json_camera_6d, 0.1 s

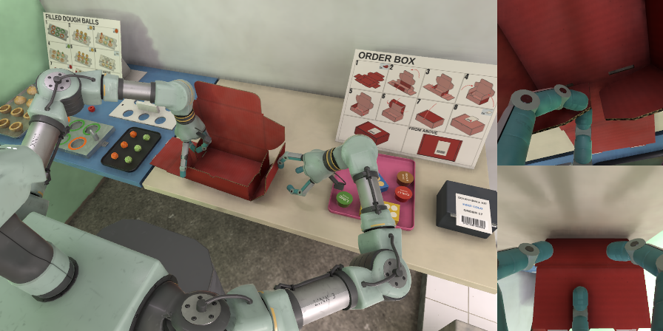R 122 27 922, -59 25 76, -71 29 -64, 62, tips 0 -39 141, 33 20 141, -33 19 141. L -172 -49 1049, 10 62 78, -26 77 -58, 71, tips 0 115 124, 5 3 133, -10 -1 137. Base. Camera 1593, -8 -65 -76
{"right": {"position": [0.122, 0.027, 0.922], "rotation": [0.381, 0.924, -0.009, -0.709, 0.286, -0.645], "gripper": 0.062, "thumb": [0.000, -0.039, 0.141], "index": [0.033, 0.020, 0.141], "middle": [-0.033, 0.019, 0.141]}, "left": {"position": [-0.172, -0.049, 1.049], "rotation": [0.960, 0.143, -0.242, -0.260, 0.774, -0.577], "gripper": 0.071, "thumb": [0.000, 0.115, 0.124], "index": [0.005, 0.003, 0.133], "middle": [-0.010, -0.001, 0.137]}, "base": [0.000, 0.000, 0.000]}

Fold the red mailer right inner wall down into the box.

{"right": {"position": [0.086, 0.008, 0.925], "rotation": [0.384, 0.923, -0.012, -0.711, 0.287, -0.642], "gripper": 0.062, "thumb": [0.000, -0.040, 0.141], "index": [0.034, 0.020, 0.141], "middle": [-0.034, 0.020, 0.141]}, "left": {"position": [-0.171, -0.045, 1.054], "rotation": [0.960, 0.143, -0.240, -0.259, 0.781, -0.569], "gripper": 0.071, "thumb": [0.000, 0.117, 0.123], "index": [-0.008, 0.003, 0.126], "middle": [0.005, 0.003, 0.129]}, "base": [0.000, 0.000, 0.000]}
